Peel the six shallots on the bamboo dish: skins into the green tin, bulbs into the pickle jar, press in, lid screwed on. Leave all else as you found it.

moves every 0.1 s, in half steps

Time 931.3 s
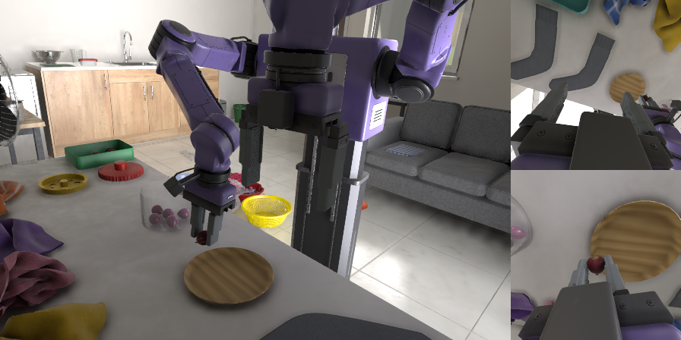C520 R475596412489599504581512443031e449503477 L511543349500600500419500558094e570472407

R364484548489586503500e435466570
R361494549489588503500
R363498552489588503500
R366496553489588503500
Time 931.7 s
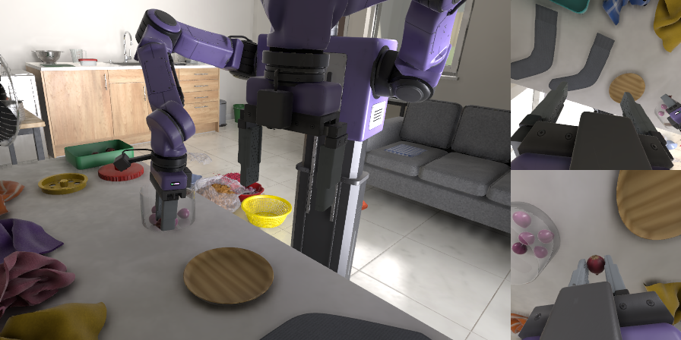C520 R453594420490599503544507410031e438498488 L511543349500600500419500558094e570472407

R372496557489588503500e459480567
R379496561491588503500e462482568
R385498567491588501500e464488569
R390498571489588501500e468486570
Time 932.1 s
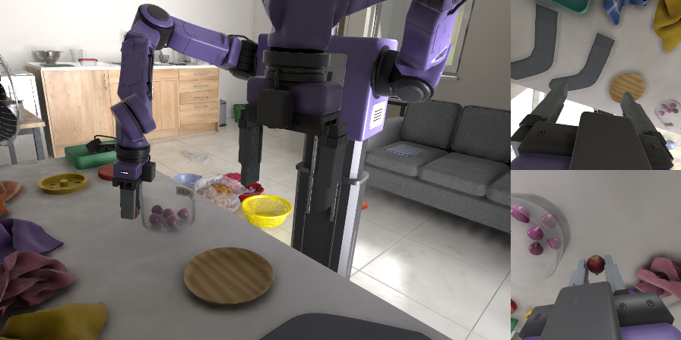C520 R432594430490599502494501400031e432494500 L511543349500600500419500558094e570472407

R395498575489590501500e472486571
R398496573489588501500e477486568
R399496576489588501500e479490567
R403498577489588501500e484490566
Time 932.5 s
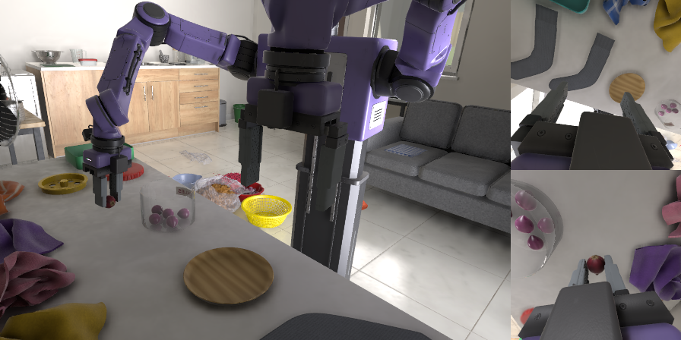C520 R415593442490600500446495416031e427492511 L511543349500600500419500558094e570472407

R408498581489588501500e486490567
R417498585490588499500e490488568
R424496592490588499500e491490570
R429496595490588499500e494490574
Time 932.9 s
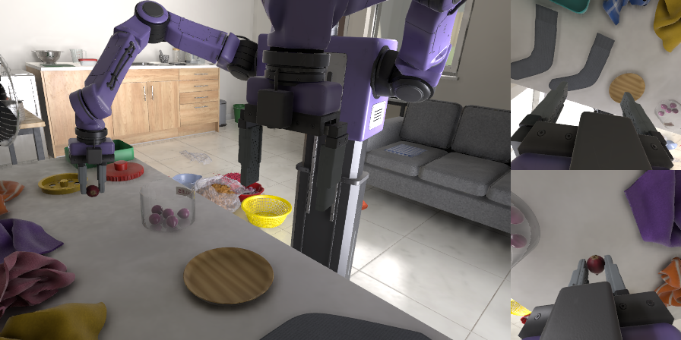C520 R400593456490600499412491453031e425491523 L511543349500600500419500558094e570472407

R433498596490588499500e496494574
R435498597490588499500e499496573
R438498600490590497500e501498571
R441496603490590497500e505498573
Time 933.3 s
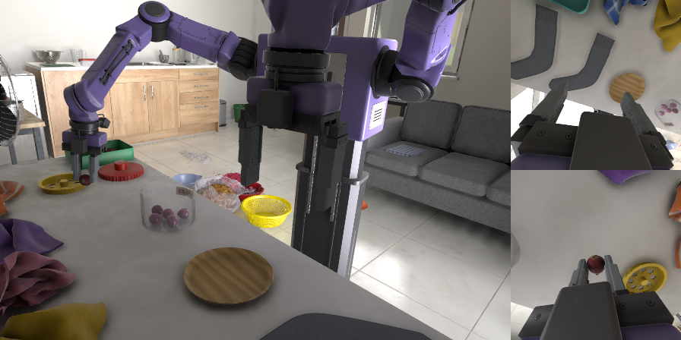C520 R389593472490600497400490503031e425490535 L511543349500600500419500558094e570472407

R446496607490588497500e509498574
R451498611490588497500e513498575
R458498615490588497500e516496576
R466498617490588497500e520492571
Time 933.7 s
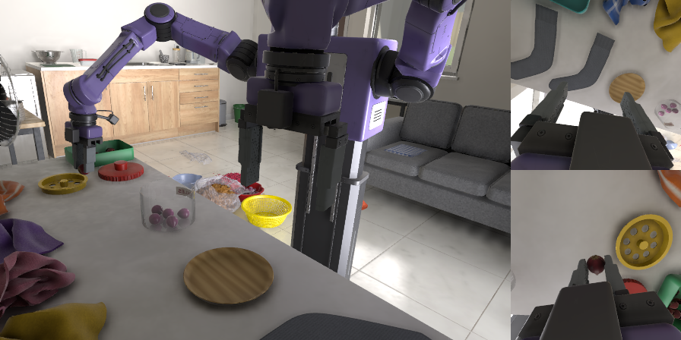C520 R381592490491599496415494552031e426490548 L511543349500600500419500558094e570472407

R469498620490588497500
R473498621491588495500e526466537
R474498624491588495500e526450510
R474496626491588495500e524442489
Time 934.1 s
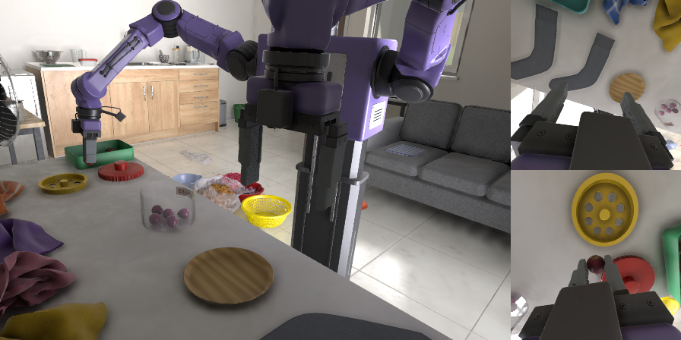C520 R376592510491599494450501587031e430485556 L511543350500600500419500558094e570472407

R477494629491590495500e522446482
R482494633491590495500e520454483
R489494639491588495500e517464486
R496496643491588495500e513474491
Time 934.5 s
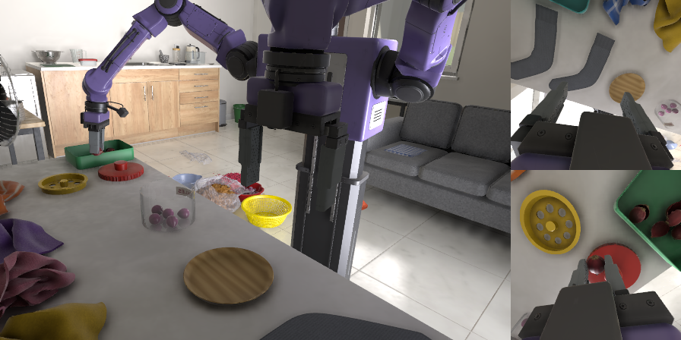C520 R373591531491599493500507600031e434477554 L511543349500600500419500558094e570472407

R501498645492588493500e509482492
R509500647492588493500e504490493
R512510646492586493500e494504492
R513530640492582493500e482526497
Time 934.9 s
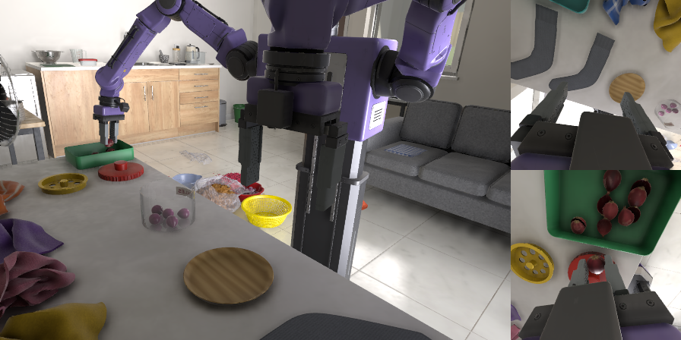C520 R374592555492599492548511587031e435475553 L511543349500600500419500558094e570472407

R509556614493566496500e474548504
R505582571495542496500
R502588534498520499500
R501574509
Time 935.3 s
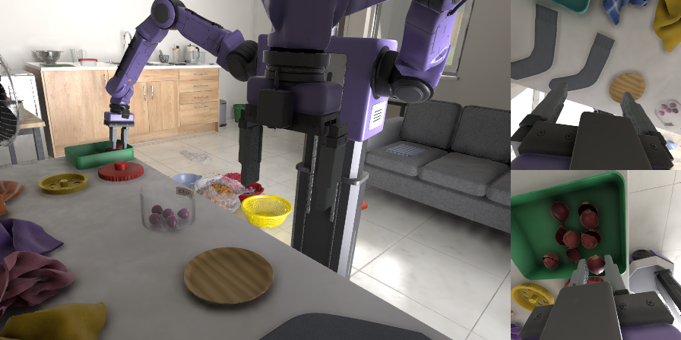C520 R375603570492599491572512568031e430485555 L511543350500600500419500558094e570472407

R502550501
hold
hold
hold
